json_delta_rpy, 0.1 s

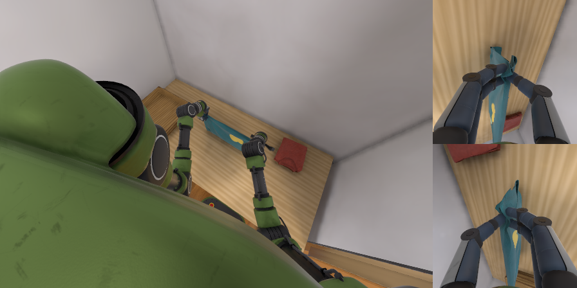R 534 47 206, 34 -1 -94, -94 1 -34, 0, tips 0 -6 146, 12 9 146, -12 10 147. L 538 415 205, 34 0 -94, 94 -1 34, 0, tips 0 9 145, 12 -4 146, -12 -4 146. Base. Camera 86 36 960, 38 25 -89, 55 -84 0

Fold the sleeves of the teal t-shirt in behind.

{"right": {"position": {"x": -10.3, "y": 0.3, "z": -8.7}}, "left": {"position": {"x": -10.4, "y": -0.2, "z": -8.1}}}
